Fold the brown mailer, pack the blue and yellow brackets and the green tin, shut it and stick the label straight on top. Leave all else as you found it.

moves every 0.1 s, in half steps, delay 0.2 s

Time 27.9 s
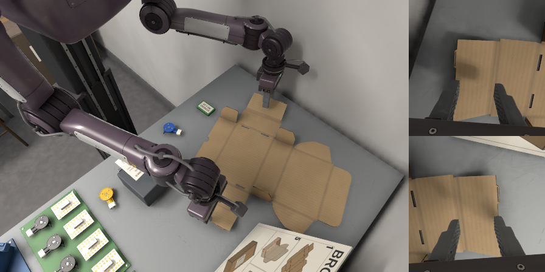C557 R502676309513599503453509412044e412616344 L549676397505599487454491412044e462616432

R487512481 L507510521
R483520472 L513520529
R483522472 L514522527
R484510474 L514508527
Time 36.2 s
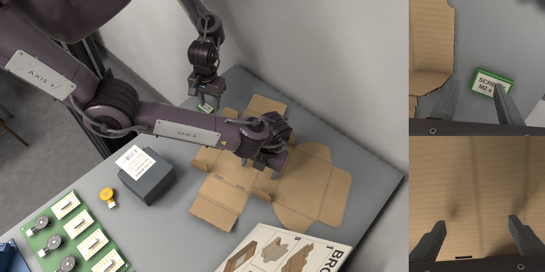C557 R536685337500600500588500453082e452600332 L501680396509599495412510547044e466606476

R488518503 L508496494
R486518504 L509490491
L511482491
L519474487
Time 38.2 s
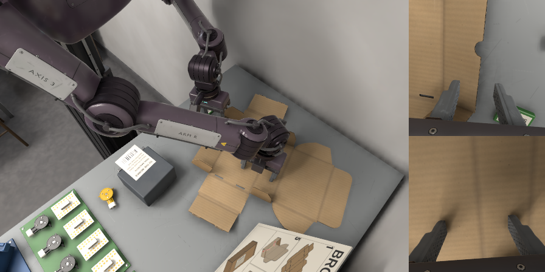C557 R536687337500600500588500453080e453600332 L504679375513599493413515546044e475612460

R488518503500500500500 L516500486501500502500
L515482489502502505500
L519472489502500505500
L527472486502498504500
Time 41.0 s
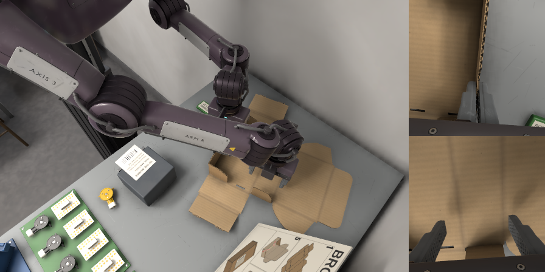C557 R540681327500600500588500453082e456596328 L514677366504600498412504547002e469616439

R476498460
R475498463
R477500482
R477500503
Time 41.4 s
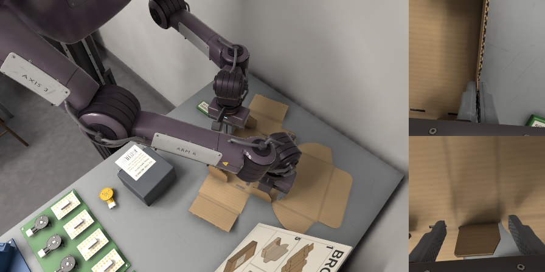C557 R536680319500600500588500453082e451599324 L514677366504600498412504547002e469616439

R480500509
R482500508
R483494510
R479486512
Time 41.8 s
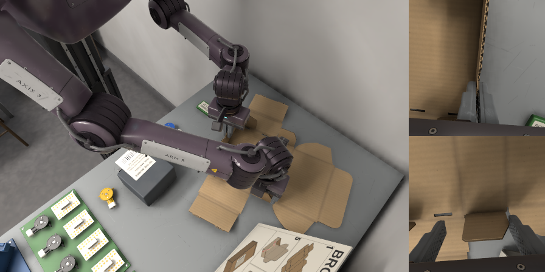C557 R532680318501600500588499452082e447602324 L514677366504600498412504547002e469616439

R475484513
R473484514
R471486513
R468488516
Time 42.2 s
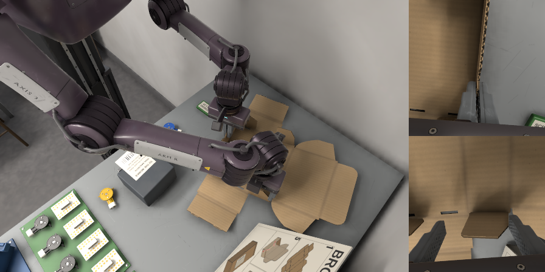C557 R529676320502600499588498452083e442606326 L514677366503600498413504549002e469616438

R466492517
R464498518
R464502518
R465504520
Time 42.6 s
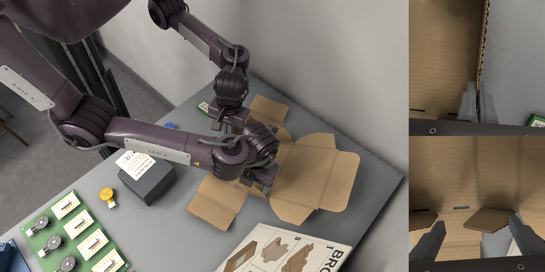C557 R524672323503600499588497452083e437609330 L514677366503600498413504548002e469616438

R465508520
R464512518
R466518517
R468522516
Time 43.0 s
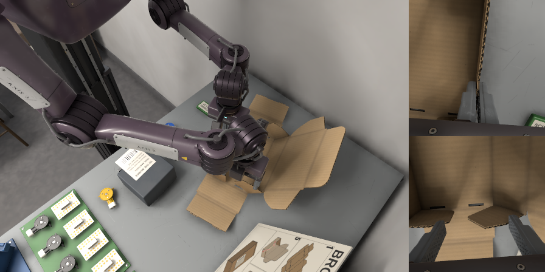C557 R518671326503600499588497452082e431612333 L514677366503600498413504548002e469616438

R473522514
R480522509
hold
hold
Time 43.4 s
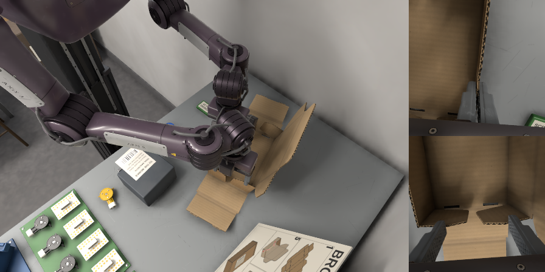C557 R514671329503600498588497452081e427613334 L514677366504600498413504548002e469616439

hold
L499510503
R491516500 L498506501
R485516491502502505500 L494504492501498502500
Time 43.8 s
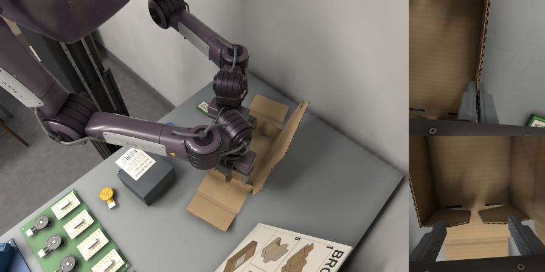C557 R513671329503600499588497453081e427613335 L514677366504600498413504548002e469616439

R479516481 L487504481
R476516476502504505500 L483504471500500500500
R473516475 L484504470500502500500
R473516475502504505500 L482504469500502500500
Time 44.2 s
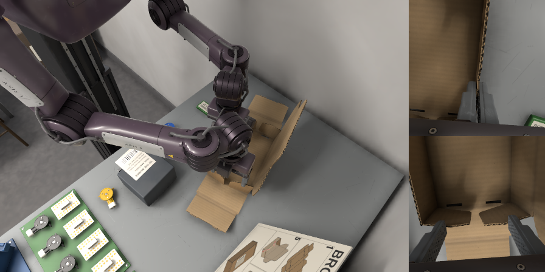C557 R512672326502600499587497452081e425614335 L513677364503600498412504548002e470616437

R474516476 L483504470501502502500
R475518478502502504500 L484504470501504502500
R474518476502504504500 L484504470
R474518476 L482504469500504500500
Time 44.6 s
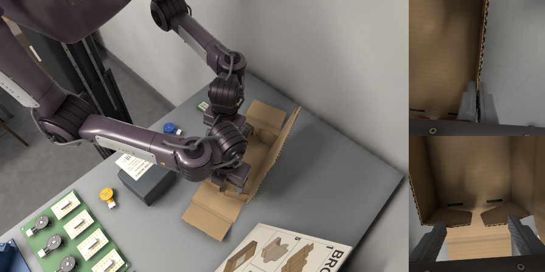C557 R508672320502600499586498449081e423614335 L510677358503600499414503551002e471616434

R475518478502502504500 L483504471
R480518489502502504500 L487504480
R486518498
hold
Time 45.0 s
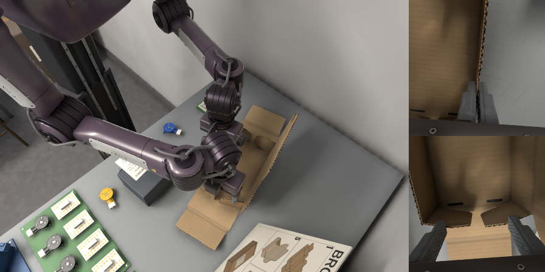C557 R505672315502600499585498447081e421615335 L508677354503600499415503552002e473615431

hold
hold
R492518506502500504493 L497502497500500500540
R491518510 L499500498500500500540
R492518512 L501498502501500502540
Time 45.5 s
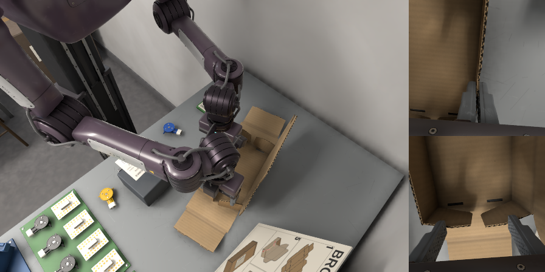C557 R505672315501600499585498447081e421615335 L508677353503600498415504552002e473615432

R491518515 L503490503501500502540
L505462507498500501540
R494516511 L506438513497496497540
L520444526494482492531
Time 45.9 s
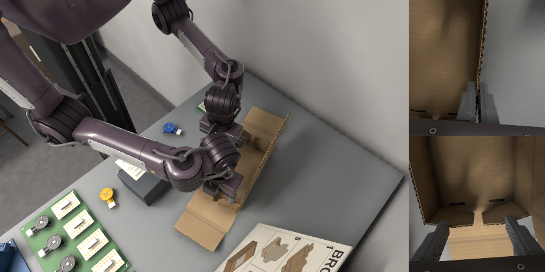C557 R504672316500600499585500447073e421615336 L508676353503600499415503552018e469616430

L537464538492466486500
L554484553487452480500
L562494562482444475500
L566498565481440476500
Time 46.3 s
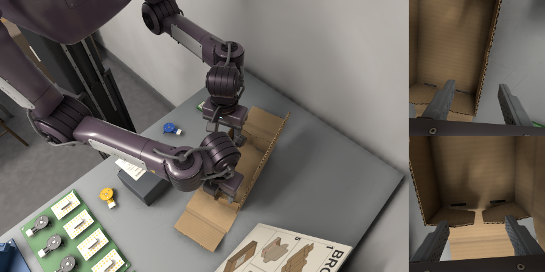C557 R504672316500600500585500447073e422615336 L514665359511599494407513535056e468616439

L566500565481440478500
L565502563483442481500
L562506560484444488500
R493516505 L558512557485446496500
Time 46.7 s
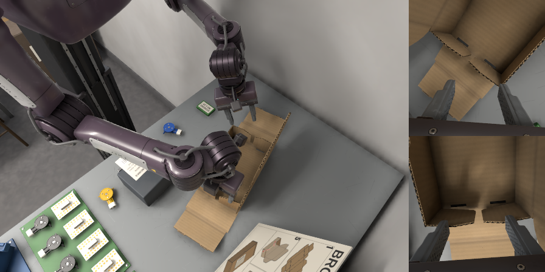C557 R504672317499600499585500447073e422615336 L529665374532594491406531489056e481610463

L555516556486448504500
L555522555487452515500
L553526551487454521500
L551530552487454525500
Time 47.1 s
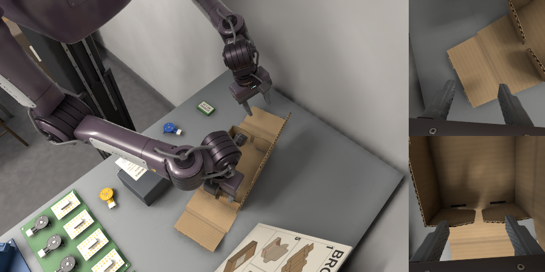C557 R504672317500600499585500447073e422615336 L544669388534594495421526445056e476610464

L549530551488456527500
L543528542487460525500
L537524534489466520500
L520514520494480511500
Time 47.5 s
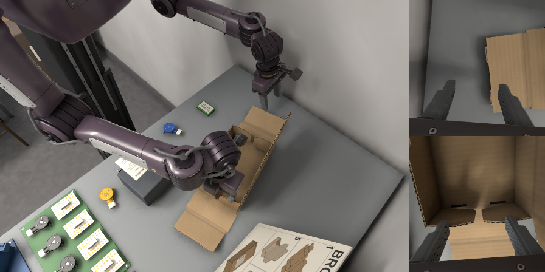C557 R504672317500600500585500447073e422615336 L554675398518598494438507422056e469616445

L505502507
hold
hold
L500498500
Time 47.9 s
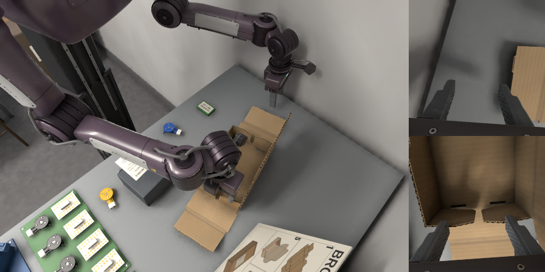C557 R504672317500600499585500447073e422615336 L558678401512599492448499415056e471616440

hold
L499504498
L498518495e519496518
L496534495e529494531
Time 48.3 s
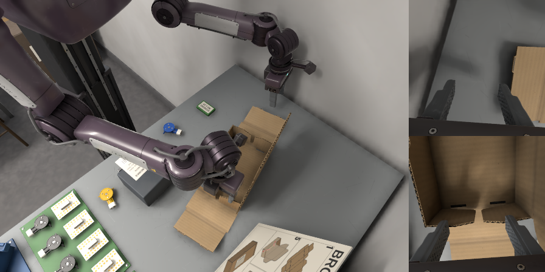C557 R504672317500600500585500447073e422615336 L558678401512599492448500415056e471616441

L494536501e526494528
L494522501e515496515
L496506500500500500500
L497498499
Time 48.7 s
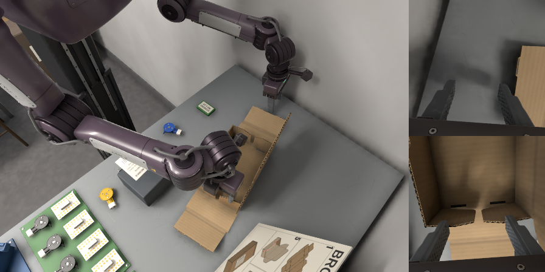C557 R504672317500600499585500447073e422615336 L557685401512599492448500415056e475615447

hold
hold
hold
R493516505 L497506497
R494516507 L496514495
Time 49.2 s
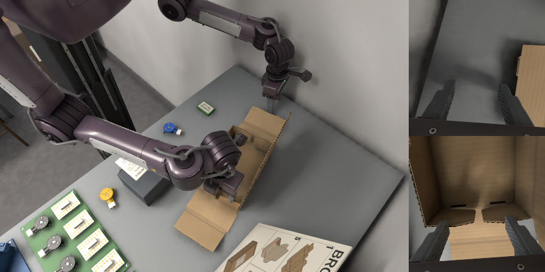C557 R504672317500600500585500447073e422615336 L557684401512599492447500415056e475615447

R497516508 L495512493
R497516508 L495506493
L495502493499498498500
L494498492497498497500
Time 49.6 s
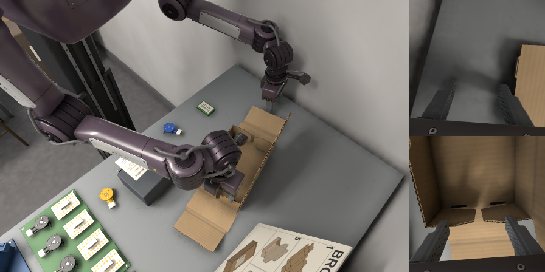C557 R505672317500600499585500447073e422615336 L556687399512599493447500415056e476615447

L493486488490500498500
L492476486481500497500
L488474477474498501500
L484476470469494503500
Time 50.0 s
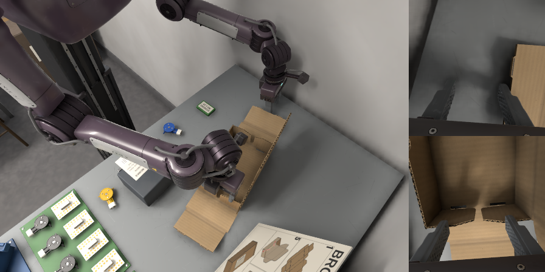C557 R505672317500600499585500447073e422615336 L555684397514598485448494415056e472615447

R493516505 L483484466470490500500
L484490468473484499500
L482484469477480497500
L483472470480480494500
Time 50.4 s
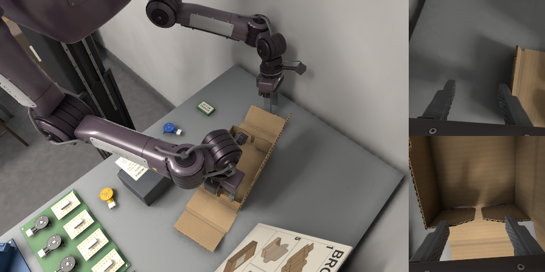C557 R505672317500600499585500447073e422615336 L552680391515592465455475414056e464616440

L483460471485478491500
L482454469489476490500
L478454460494476487500
L473458453498476486500
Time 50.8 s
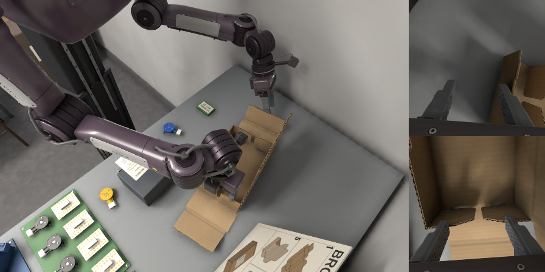C557 R505672317500600499585500447073e422615336 L549673385527586458468467411056e453616439

L471468449495478485500
L469480446492478486500
L471494449490480491500
L473506453488482499500
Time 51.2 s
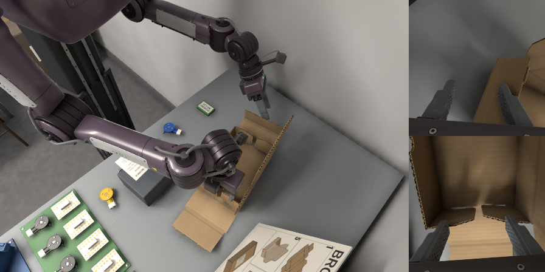C557 R505672318500600500585500447073e422615336 L543665375543581460480466408056e445614447

L474516457492488501500
L477520462
L479516468
L480512469
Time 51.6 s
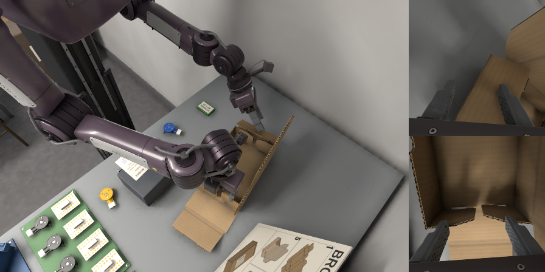C557 R505672318500600500585500447073e422615336 L538668366547578459488460409056e443614446

L481512471
L483512472502500499500
L489514481505504496500
L494518487508506494500
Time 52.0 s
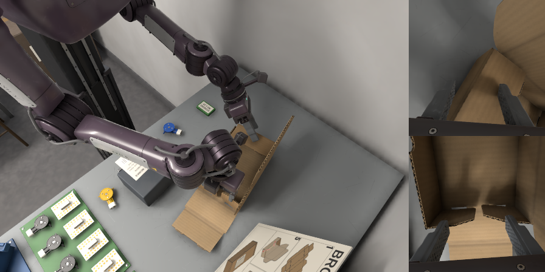C557 R505672318500600500585500447073e422615336 L534670359547578460488461409056e444614444

L499518492512512493500
L502516495515516489500
L505516498519520487500
L505516498520522487500
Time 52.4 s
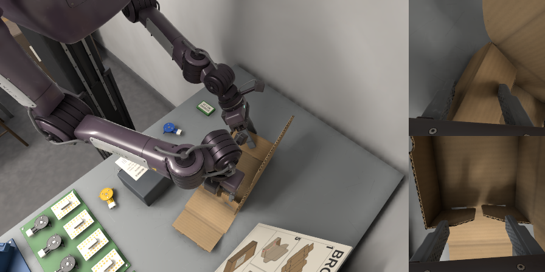C557 R505672318500600500585500447073e422615336 L533674357549579462476471407056e448615445

L509512500522524486500
L511508504522524486500
L512502508522524486500
L515504515522522486500
